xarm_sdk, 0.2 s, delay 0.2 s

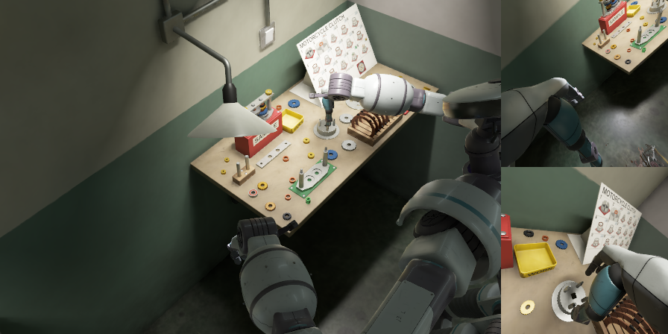R 779 -324 94, 0 0 -100, 68 -74 0, 54, tips 22 7 153, 22 108 155, 8 54 93. L 443 450 234, -25 4 -97, -95 17 25, 119, tips 22 14 152, 30 -130 154, 6 -130 154. Base. Camera -99 938 1428, 50 -46 -73, -73 -69 -6
right.set_servo_cartesian([778.9, -324.1, 93.7, -179.8, -0.1, 42.5])
right.set_gripper_position(382)
right.move_thumb(21.8, 7.5, 153.3)
right.move_index(21.7, 108.5, 154.6)
right.move_middle(8.4, 54.3, 92.9)
left.set_servo_cartesian([442.7, 449.9, 234.3, 165.5, 0.0, -100.3])
left.set_gripper_position(850)
left.move_thumb(21.5, 13.6, 151.9)
left.move_index(29.9, -129.7, 153.6)
left.move_middle(5.8, -130.2, 154.5)
base.move(0.0, 0.0, 0.0)

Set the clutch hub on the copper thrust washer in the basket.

right.set_servo_cartesian([778.6, -324.7, 81.3, -180.2, 0.1, 42.2])
right.set_gripper_position(384)
right.move_thumb(21.8, 7.3, 153.3)
right.move_index(21.8, 108.7, 154.6)
right.move_middle(8.4, 54.4, 93.4)
left.set_servo_cartesian([442.7, 449.7, 234.3, 165.5, 0.0, -100.3])
base.move(-0.1, 0.0, 0.0)
